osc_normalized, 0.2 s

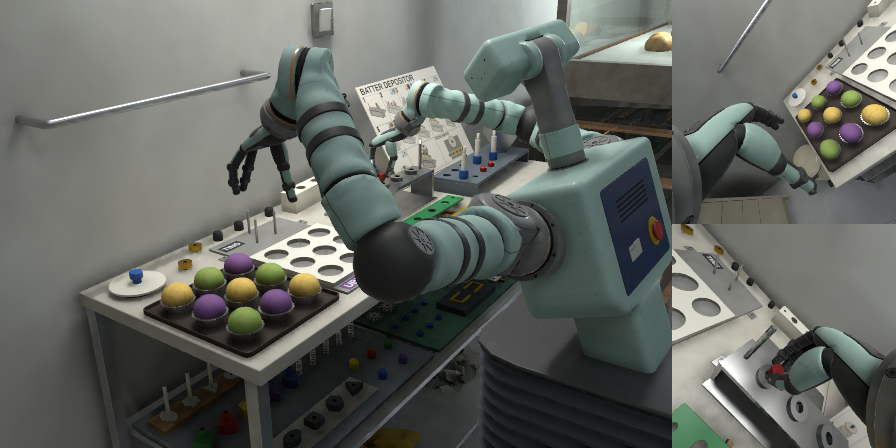R 623 -155 116, -2 10 -99, 98 18 0, 11, tips 13 26 104, 20 49 106, 5 50 104. L 419 422 272, 0 0 -100, -100 -9 0, 81, tips 13 10 103, 18 -89 104, 3 -90 105. Base. Camera -279 1090 592, 60 -71 -37, -77 -63 -4

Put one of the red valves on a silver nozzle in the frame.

[-0.003, -0.001, -0.016, 0.055, -0.005, 0.000, 1.00, 0.000, 0.000, 0.000, 0.000, 0.000, 0.000, 0.000, 0.000, 0.000, 0.000, 0.000, 0.000, 0.000, 0.000, 0.000, -1.00, 0.000, 0.000, 0.000, 0.000, 0.000, 0.000, 0.000, 0.000, 0.000, 0.000, 0.000, 0.000]
